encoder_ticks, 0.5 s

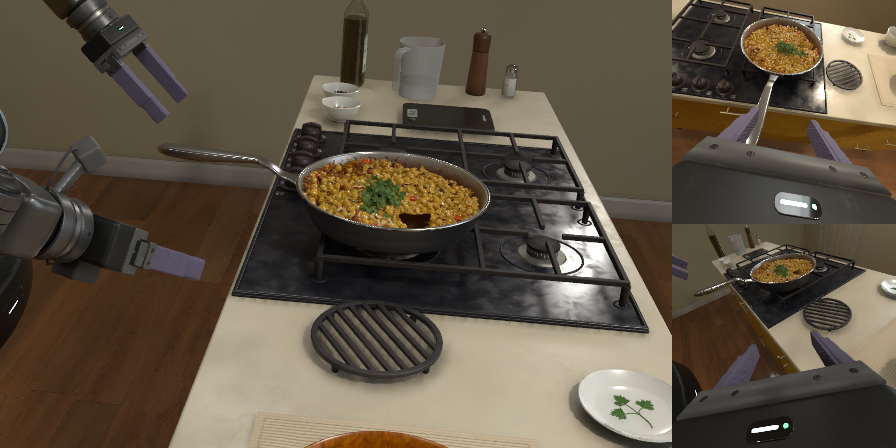R joints -21 -11 -25 137 47 39 73, 433 -80 175, 39 73 -55, 89 -45 4, 89. L joints 48 -54 9 143 29 50 117, 336 326 224, 67 -2 -74, -7 -100 -4, 83. Torso joints 569. Camera 676 -875 624, -5 90 -44, 100 8 6
1808,1922,1765,3605,2578,2491,2878,89,2593,1434,2147,3675,2376,2612,3375,83,569

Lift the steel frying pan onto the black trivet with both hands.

1722,2069,1844,3545,2845,2304,2930,64,2634,1689,2239,3563,2425,2440,3418,64,569
